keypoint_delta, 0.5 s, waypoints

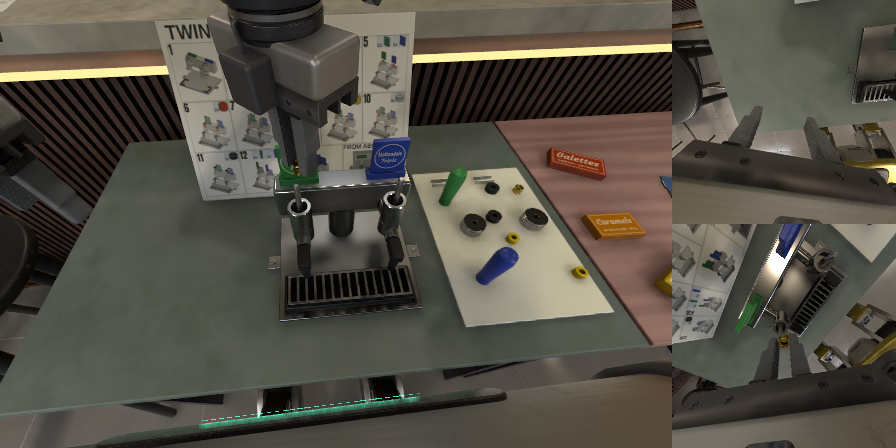R -39 195 222, 1 100 0, 77 -1 -63, 15. L -301 218 179, 0 100 0, 97 0 -24, 59. Base. Head -6 55. Camera 428, 0 82 57, 100 0 0

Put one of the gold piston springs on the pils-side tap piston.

R491515501502499498495500504 L500500500 B500500500 E499500
